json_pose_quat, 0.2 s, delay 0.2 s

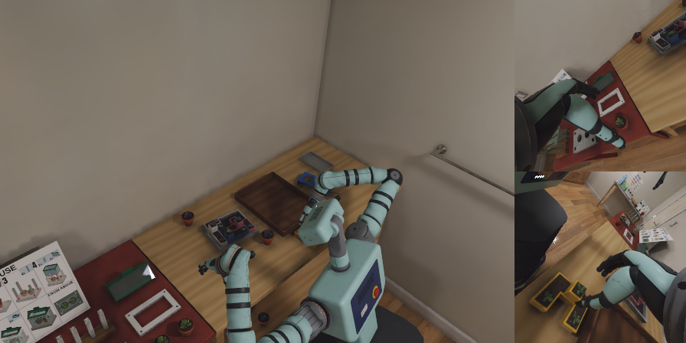R 368 -241 125, 0 1 -100, 21 98 1, 53, tips 13 6 104, 18 72 106, 4 72 105. L 412 340 314, 0 0 -100, -100 0 0, 81, tips 13 10 103, 18 -89 104, 3 -90 105. Base. Camera -187 1010 1500, 43 -64 -63, -82 -57 3
{"right": {"position": [0.368, -0.241, 0.125], "rotation": [0.002, -0.104, -0.995, -0.003], "gripper": 0.053, "thumb": [0.013, 0.006, 0.104], "index": [0.018, 0.072, 0.106], "middle": [0.004, 0.072, 0.105]}, "left": {"position": [0.412, 0.340, 0.314], "rotation": [0.000, -0.707, 0.707, 0.000], "gripper": 0.081, "thumb": [0.013, 0.010, 0.103], "index": [0.018, -0.089, 0.104], "middle": [0.003, -0.090, 0.105]}, "base": [0.000, 0.000, 0.000]}

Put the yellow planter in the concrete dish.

{"right": {"position": [0.368, -0.240, 0.092], "rotation": [0.001, -0.109, -0.994, 0.004], "gripper": 0.046, "thumb": [0.013, 0.010, 0.104], "index": [0.018, 0.070, 0.105], "middle": [0.004, 0.069, 0.105]}, "left": {"position": [0.412, 0.340, 0.315]}}
